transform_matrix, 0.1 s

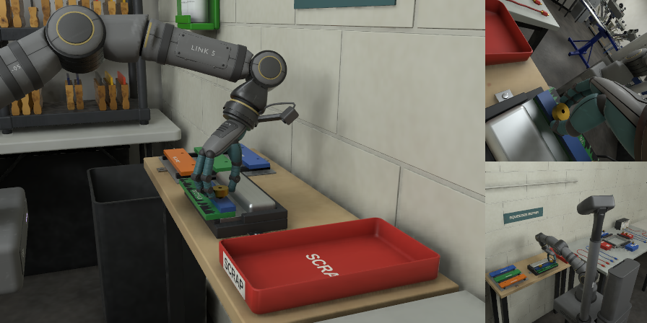R 494 -66 64, 0 0 -100, -96 -28 0, 33, tips 12 17 104, 20 62 105, 6 62 105. Base. Camera 245 -834 342, 34 90 -27, 94 -35 0
matrix: 0.279 -0.960 0.001 0.494 -0.960 -0.279 -0.001 -0.066 0.002 0.000 -1.000 0.064; gripper: 0.033; thumb: 0.012 0.017 0.104; index: 0.020 0.062 0.105; middle: 0.006 0.062 0.105
base: 0.000 0.000 0.000

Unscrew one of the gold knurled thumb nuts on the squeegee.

matrix: 0.304 -0.953 0.001 0.495 -0.953 -0.304 -0.002 -0.066 0.002 0.000 -1.000 0.063; gripper: 0.012; thumb: 0.012 0.029 0.104; index: 0.020 0.051 0.105; middle: 0.006 0.050 0.105
